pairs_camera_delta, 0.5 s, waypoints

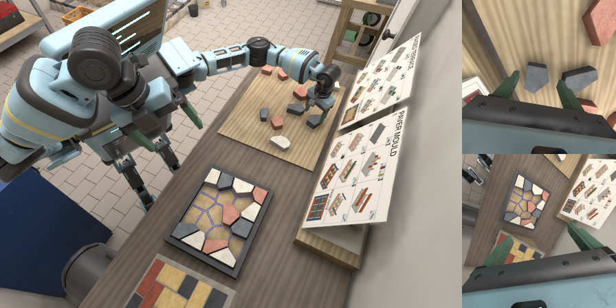R -123 -42 550, 38 48 79, 90 -40 -18, 110. L 367 -175 1135, 1 56 83, -58 -67 46, 76. Base. Camera 927, -1 -56 -83

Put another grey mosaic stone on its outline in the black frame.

R: position x=+0 y=+0 z=+0 | L: position x=+11 y=-4 z=+4 rotation rx=-0.1 ry=-0.7 rz=-1.0 | base forward=+0 left=+0 turn_left=+0.0
